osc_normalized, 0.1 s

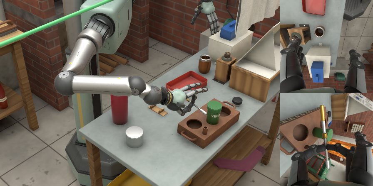R 571 -407 182, 63 60 -49, 29 41 87, 0, tips 0 -10 128, 23 81 144, 0 6 130, -23 78 145. L 525 169 262, 0 -1 -100, -87 50 -1, 126, tips 0 76 145, 23 -74 147, 0 -74 147, -23 -74 147. Base. Camera 696 -1677 1171, -22 77 -60, 96 27 0

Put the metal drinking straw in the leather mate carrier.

[0.034, -0.026, 0.025, 0.232, 0.106, -0.105, 0.99, 0.000, 0.000, 0.000, 0.000, 0.000, 0.000, 0.000, 0.000, 0.000, 0.000, 0.000, 0.000, 0.000, 0.000, 0.000, 0.000, 0.000, 0.000, -1.00, 0.000, 0.000, 0.000, 0.000, 0.000, 0.000, 0.000, 0.000, 0.000, 0.000, 0.000, 0.000, 0.000, 0.000, 0.000]
